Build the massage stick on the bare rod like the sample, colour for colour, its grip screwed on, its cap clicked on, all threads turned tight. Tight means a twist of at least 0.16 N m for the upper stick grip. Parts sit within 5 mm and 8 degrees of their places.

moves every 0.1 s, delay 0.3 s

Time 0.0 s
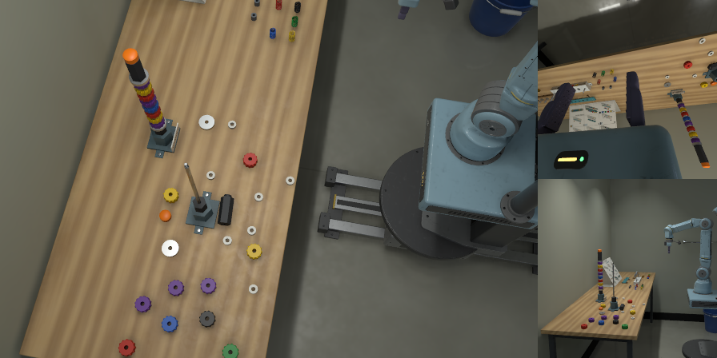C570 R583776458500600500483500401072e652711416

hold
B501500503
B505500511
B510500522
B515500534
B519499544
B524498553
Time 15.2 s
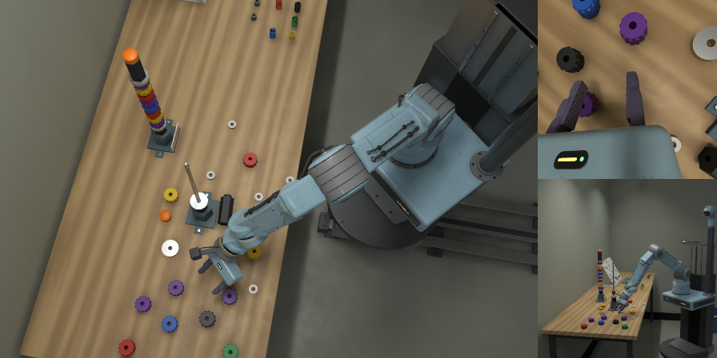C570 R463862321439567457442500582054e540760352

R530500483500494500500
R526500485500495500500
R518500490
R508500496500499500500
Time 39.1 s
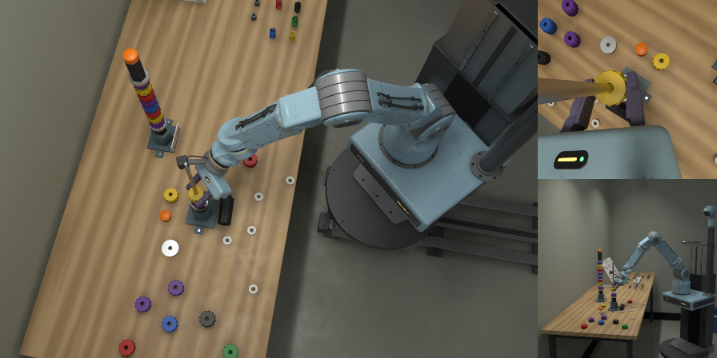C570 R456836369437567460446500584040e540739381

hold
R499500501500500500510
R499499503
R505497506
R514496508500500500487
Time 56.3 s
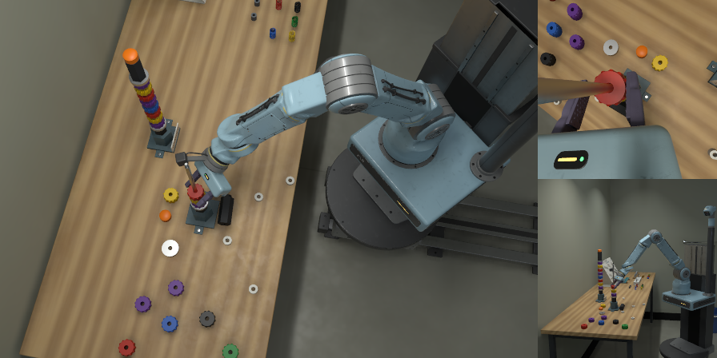C570 R456830369437567460446500584051e543734388

R534503509500503500500
R534515497500506500500
R529528483500509499500
R521537474500510499500
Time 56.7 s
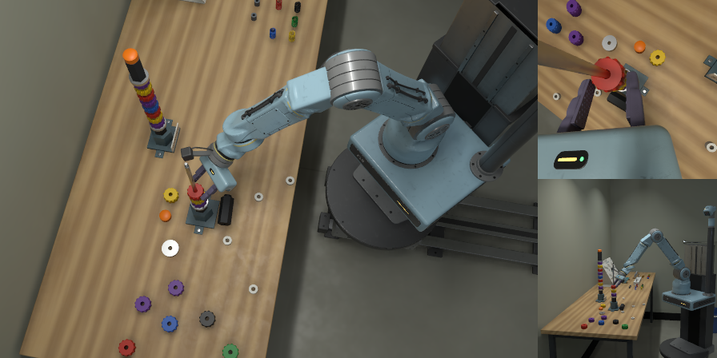C570 R463829372437567461448500585034e548730388

R516538472500511500500
R511539471501512500500
R508539471501512500500
R505541473500511500500
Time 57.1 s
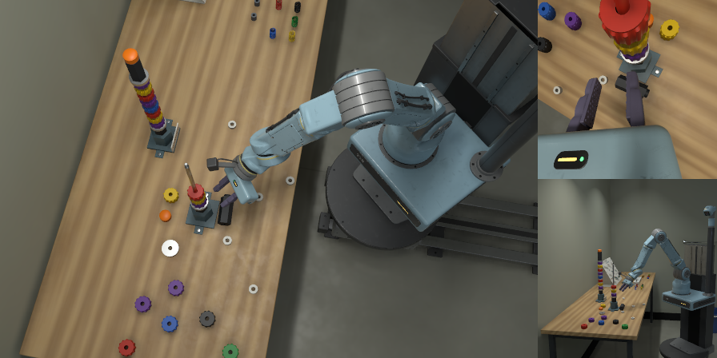C570 R474841365432567469459501591035e549737371

R503539477500509500500
R502531484500506500500
R502520491500503500500
R502510497
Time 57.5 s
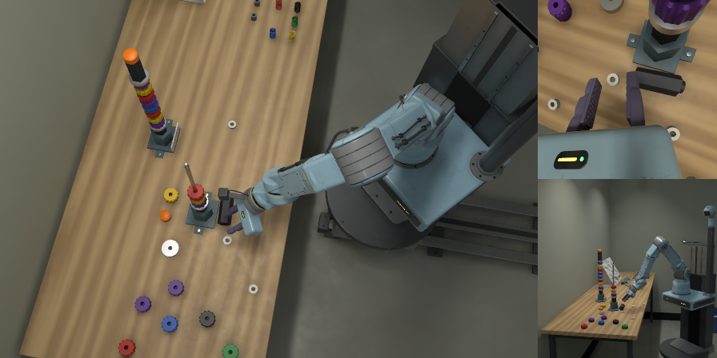C570 R477858353428567481474500597035e550753349

hold
hold
hold
R497503499
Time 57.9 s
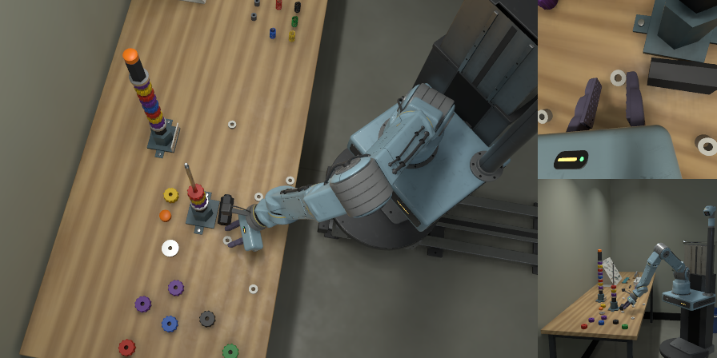C570 R478866350428567484479500598035e551758344

R494506498
R492510498
R493512498
R496512499
R499509500
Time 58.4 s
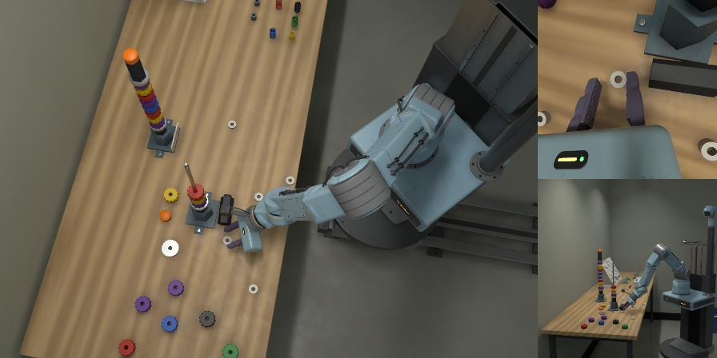C570 R477867349428567484478500598035e549761344

R500505500
Re498501501
hold
R500499500500501500478
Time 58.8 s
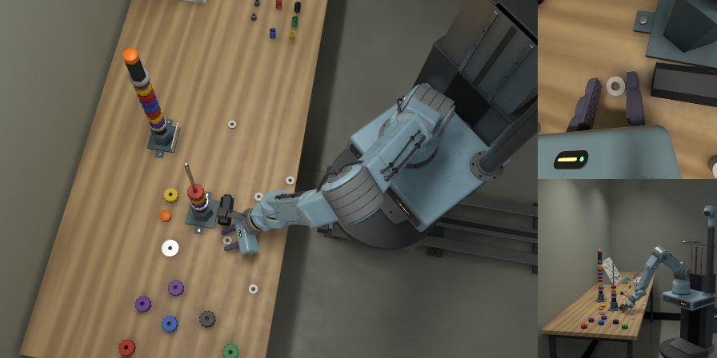C570 R475872349428567484479500598035e547765342

hold
hold
hold
hold
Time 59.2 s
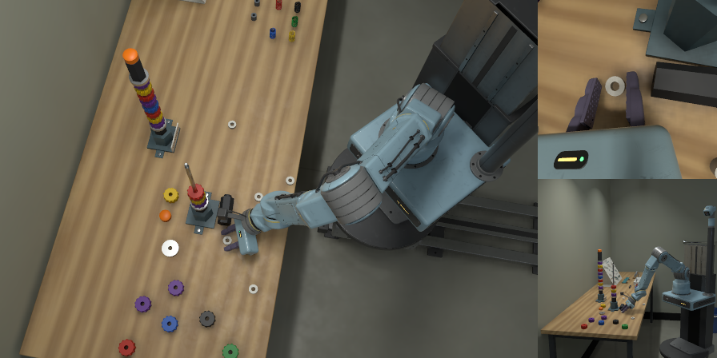C570 R475872349428567485479500598032e547765342

hold
R500499500
R500493500
R500484501
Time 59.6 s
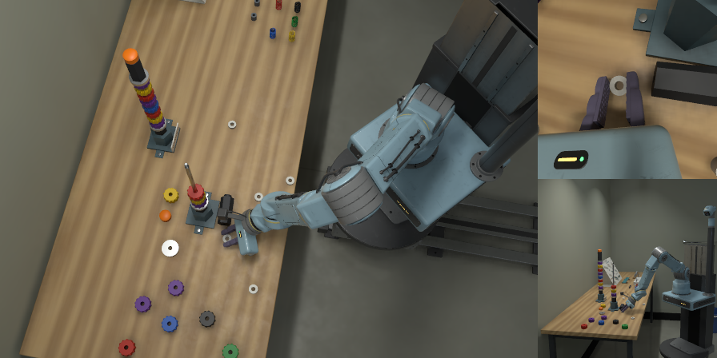C570 R475872349428567485479500598022e547765342

R500469504
R500457506
R500451508e515458527
R498449509
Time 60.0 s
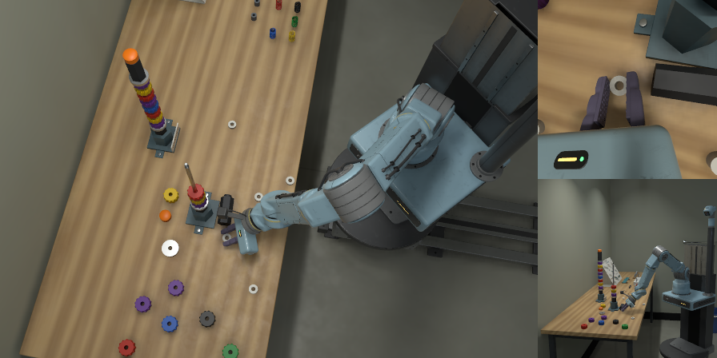C570 R475867349428567485479500598022e550758345

R498449511
R498449511
R498449511
R497448511
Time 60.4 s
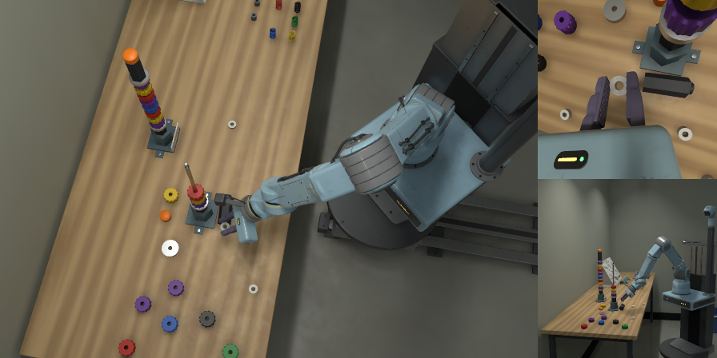C570 R475846353427567485479500598022e557740357

R497448511
R496449511
R495449511
R494449512
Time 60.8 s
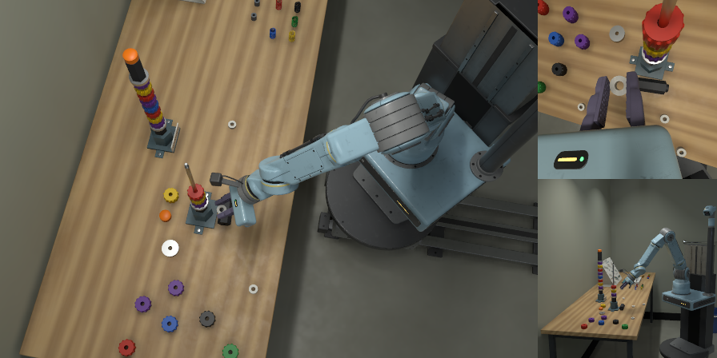C570 R474823358428567485479500598022e567726372

R493449512
R491450512
R487453511500500501500
R485457511
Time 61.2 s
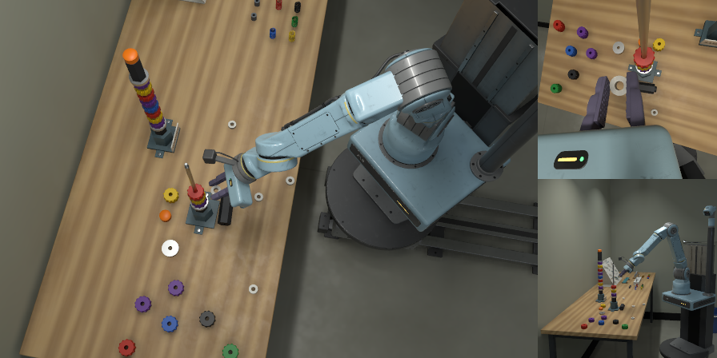C570 R471801363428567485480500598022e574718388

R486468508
R489481506
R494492502
hold
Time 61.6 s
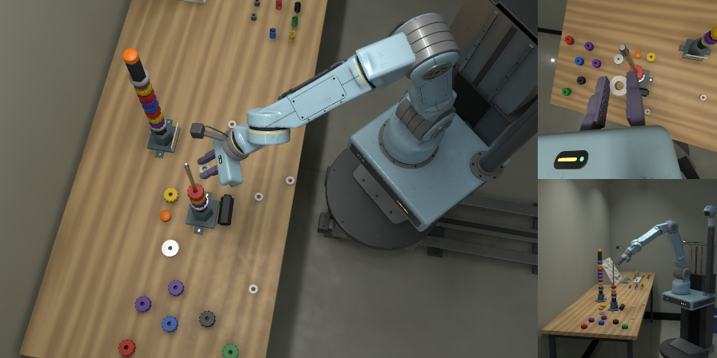C570 R466781368427567485480500598022e575715399

hold
hold
R493500499e492503503
R486501498e486505503
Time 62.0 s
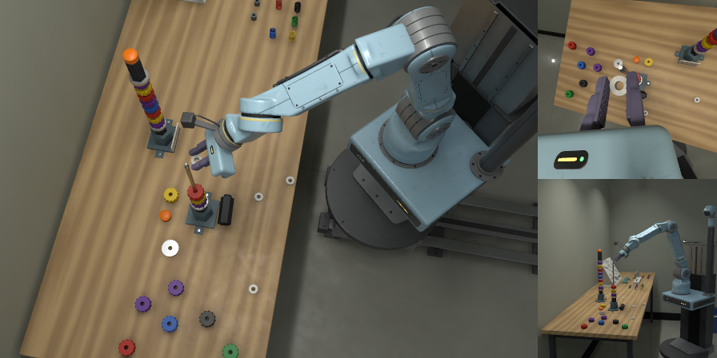C570 R464778369427567485480500598022e575715399

R484504499e484505502
R488506498e486504501
R493509499e490503501
R498512499e494503500
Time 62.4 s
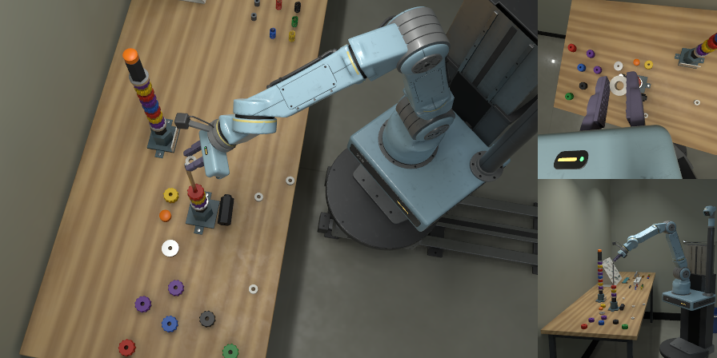C570 R459779368427567485480500598022e570717400

R500513500e496502499
R500516500e495502497
R500526500
R500537501
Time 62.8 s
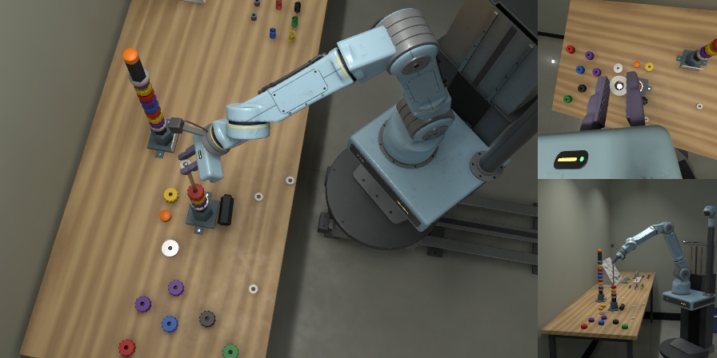C570 R458784368427567485480500598022e567718400

R500544500
R500549500500501500500
R500551500
R500548500
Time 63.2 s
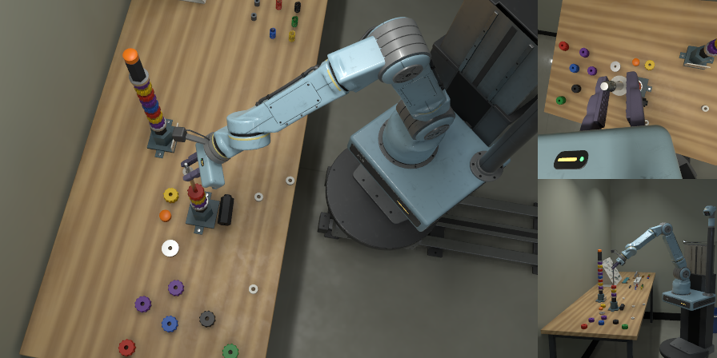C570 R457798368427567485480500598022e562721395

R500539501
R500530500
R500520500
R500513500
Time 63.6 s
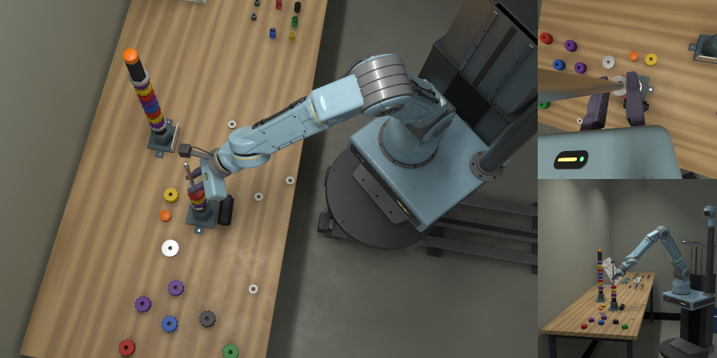C570 R458818368427567486480500598022e555728380

R500507500
R500502500
hold
R500501500
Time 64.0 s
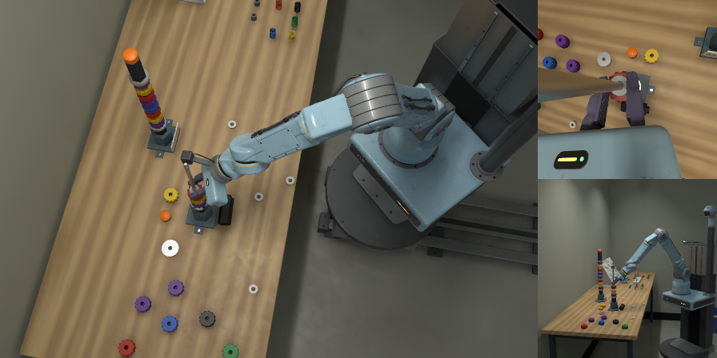C570 R458824368427567486480500598022e553732376

R500501500500500500510
R500501501
R501500503
R507497504e504494508
R516496503500499500520e511491506
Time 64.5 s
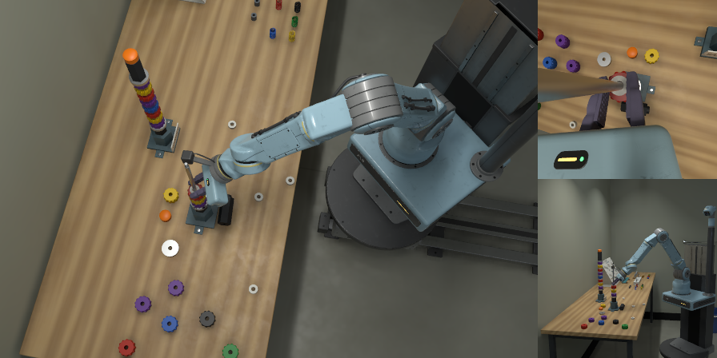C570 R458825368427567486481500598030e553732376

R529498497
R536503487500498499500
R527512472500497499500
R510522460500496500500
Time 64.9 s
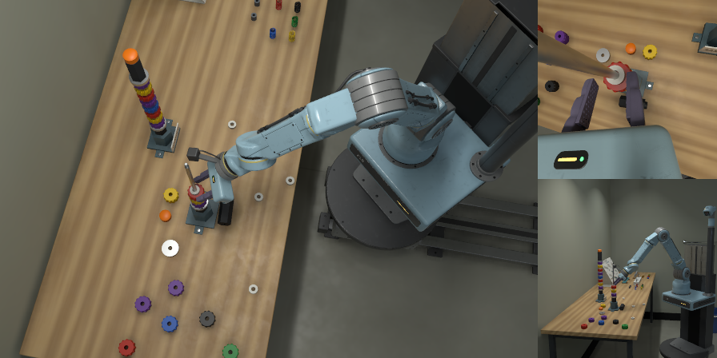C570 R465824369427567485480500598051e557729377

R497527452500495500500
R489525452500495500500
R484524453500494500500
R481524453500494500500
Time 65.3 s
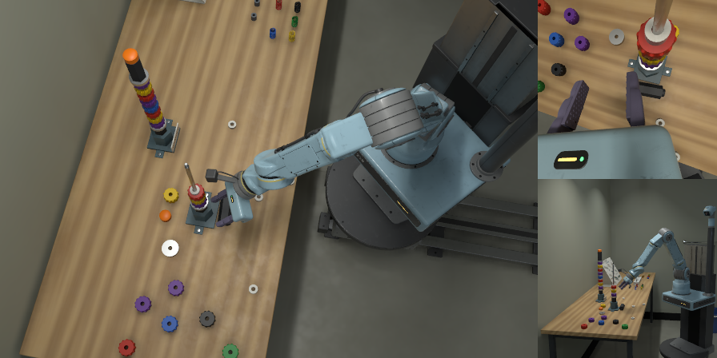C570 R471831353428567480474500596052e560734365

R478523455500494500500
R476523455500493500500
R475522457500493500500
R473522457500494500500
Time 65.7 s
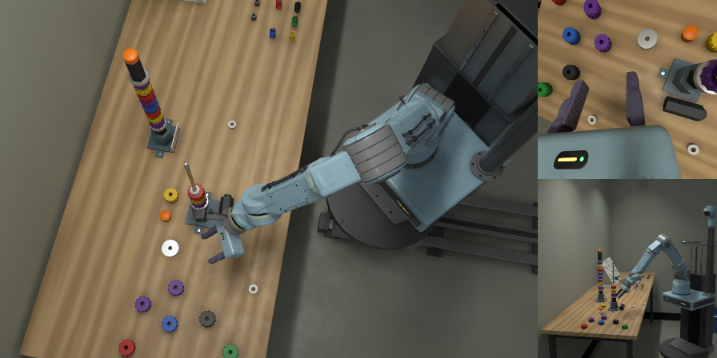C570 R463842333430567475466500594052e553746354

R471521457499494501500
R470521459499494501500
R470520461500495500500
R472519463500496500500
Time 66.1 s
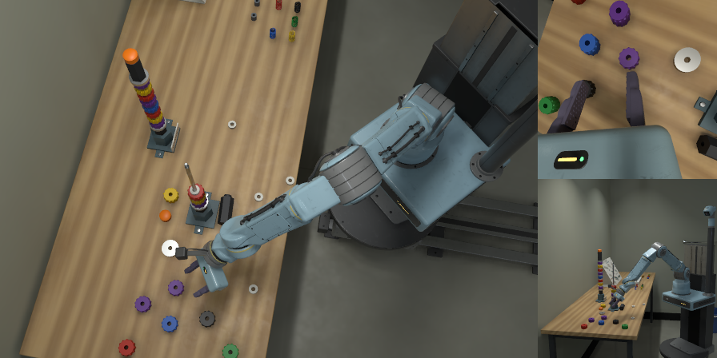C570 R452852313433567468457500590052e543761349

R479515473
R486511483500498500500
R493504492
hold
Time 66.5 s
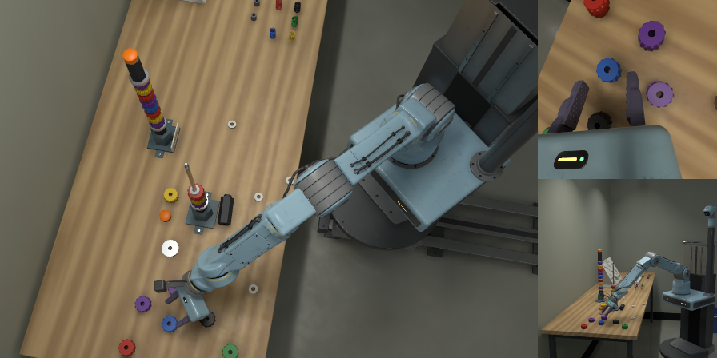C570 R442861298435567465452500588052e532777349

hold
hold
R497506498
R494512495
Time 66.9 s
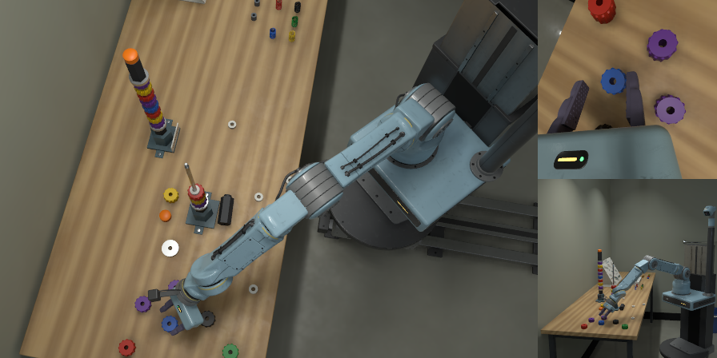C570 R440862296436567464451500587052e530780350

R494518495
R497519497
R499517499
R500514500
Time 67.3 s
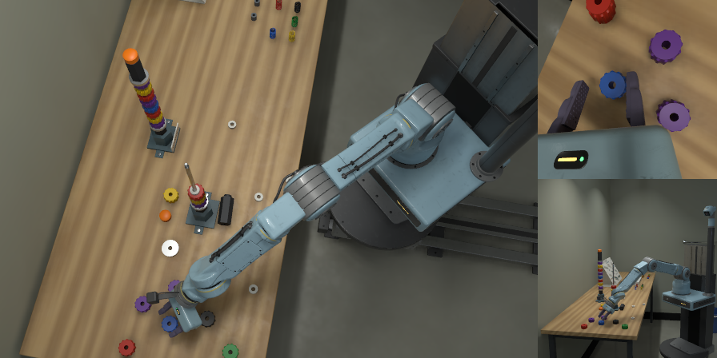C570 R438866294436567464451500587052e528785349

R499508500
hold
R500499500
R501499500500500501478
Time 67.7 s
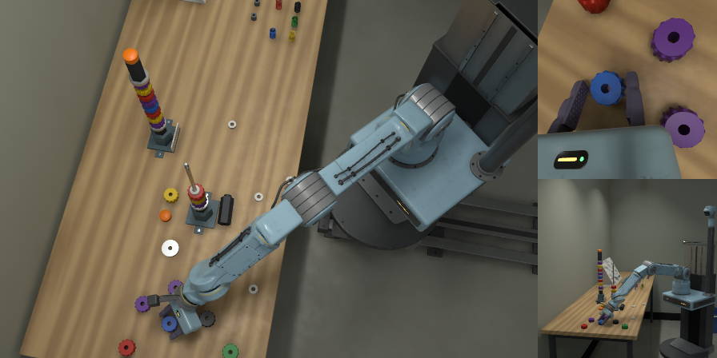C570 R438872294436567464451500587052e528790348

R500500500
hold
hold
hold
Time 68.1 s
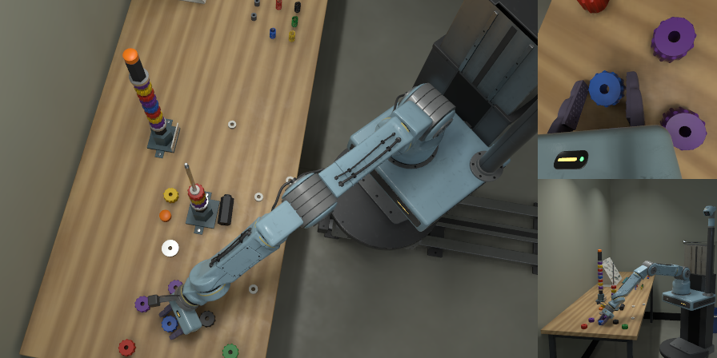C570 R438872294435567464451499587045e528790347

hold
R500498500
R501492501
R503483504
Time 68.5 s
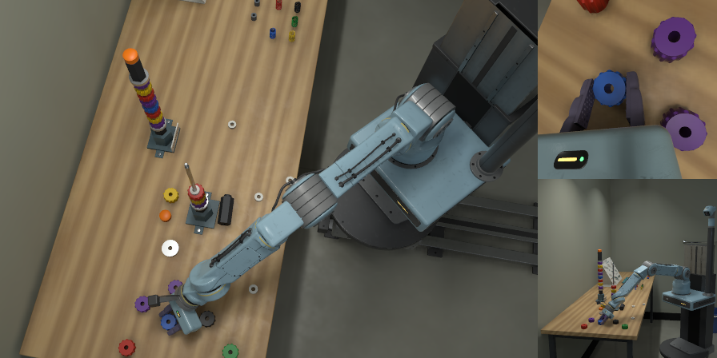C570 R438872294435567464451500587040e528790348

R511471512500501500500
R518463521500502499500
R522459527500503499500
R522459531500504500500
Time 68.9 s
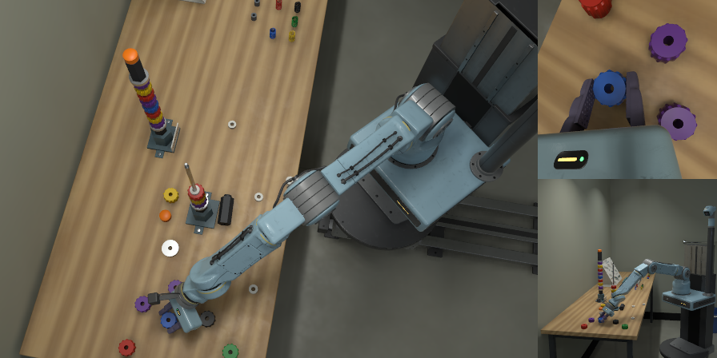C570 R440865297435567464451499587040e531782348

R523460531500504500500
R522459532500505500500e524453516
R521459533500505499500e523456519
R521459534500505499500e526458520
